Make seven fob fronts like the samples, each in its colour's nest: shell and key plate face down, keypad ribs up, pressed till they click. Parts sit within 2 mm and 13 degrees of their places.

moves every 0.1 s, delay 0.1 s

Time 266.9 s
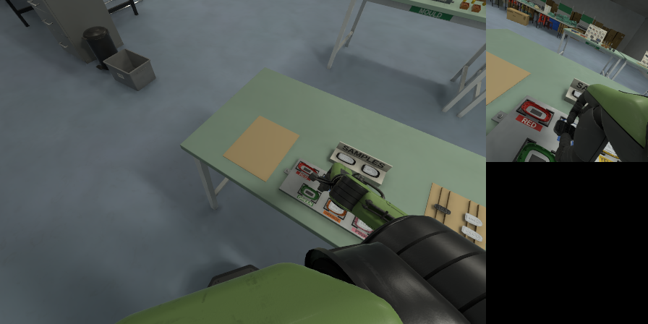C557 R567661332487598515560495580010t518529607i518563608m507545564r490542558e605604247

R482500492
R493500497499500501500
hold
hold
R500501500
R500506500e499506500
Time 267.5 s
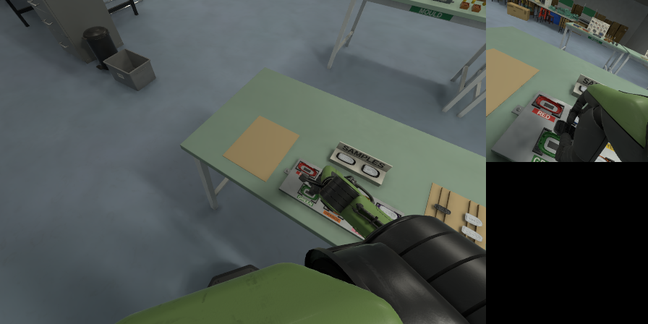C557 R561661329485598512561499580010t518529607i518563608m507545564r490542558e598612243

R500513500e499514500
R500520500e499520500
R500524499e499523499
R499524499e499524499
R499519500e500522501
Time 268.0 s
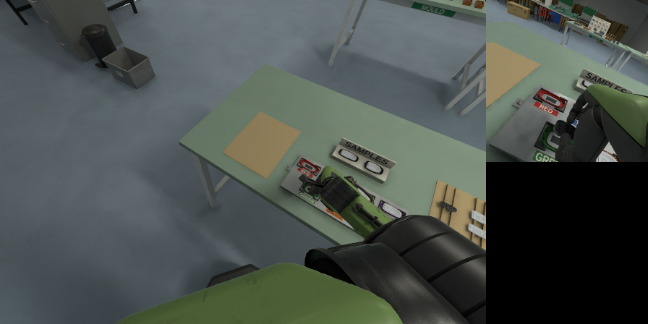C557 R561662329484598512561500580010t518529607i518563608m507545564r490542558e598612243

R499511500t498502498e500514501
hold
hold
hold
hold
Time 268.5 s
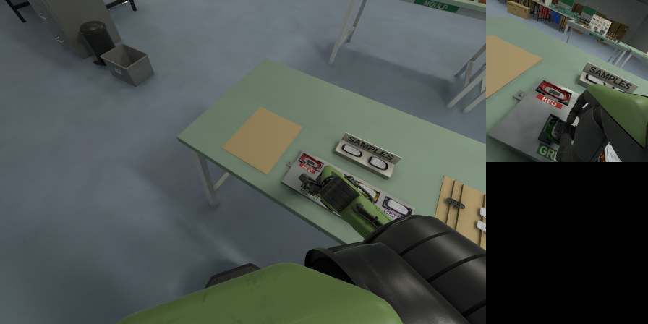C557 R561661329485598512561500580010t516529607i518563608m507545564r490542558e598612243

R501502500502503503500
R501503499503505506500
R501502499502504505500
R500502500
hold
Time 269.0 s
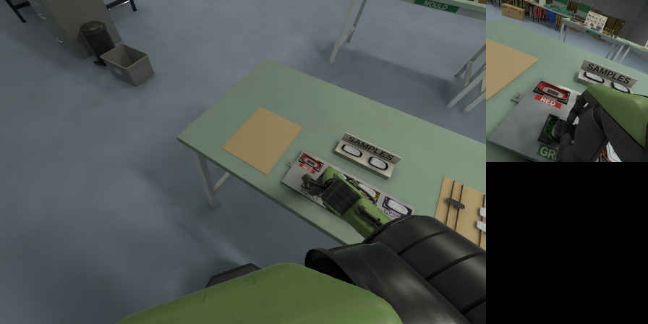C557 R561661329480597516564501577010t516529607i518563608m507545564r490542558e599610243

R499502500
hold
hold
hold
Rt500501499i500497499
Rt501500500i500499500
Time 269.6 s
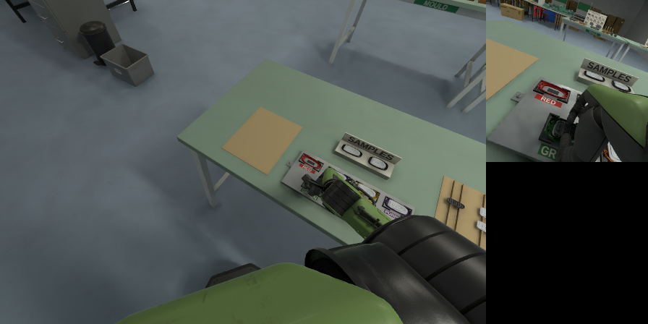C557 R561662329479597516564501576010t516529607i518563608m507545564r490542558e599611242

Rt500498500i500502500
Rt500497500i500503500
Rt499495500i500506500m500500501
Rt500497500i499505500m500499505r500499504
Rm500499507r500499505
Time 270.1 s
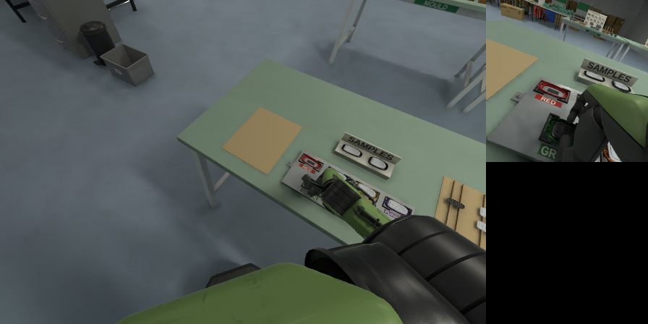C557 R561662329479597516564501576014t517526607i518566608m507545564r490542558e599611242

R500500500i499501499m500499507r500499506
R500497500m500500505r500499505
R500491500501500499500m500500503
R500489500
Rm500500501
